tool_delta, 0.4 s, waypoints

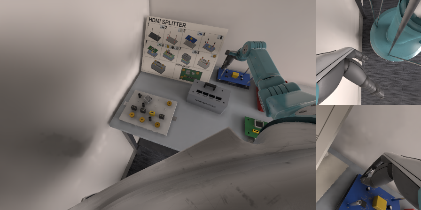R 405 521 618, -15 99 8, 34 -2 94, 2, tips 16 34 125, 16 58 126, 6 44 66. L -203 834 -239, 31 70 -64, 28 -71 -65, 96, tips 15 12 123, 21 -106 124, 4 -106 125. Base. Head -26 57. Camera 1430, 0 84 54, 100 0 0

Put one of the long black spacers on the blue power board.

R498500510500500500498t501505499i501495499m500500500 L500500500 B500500500 E501500
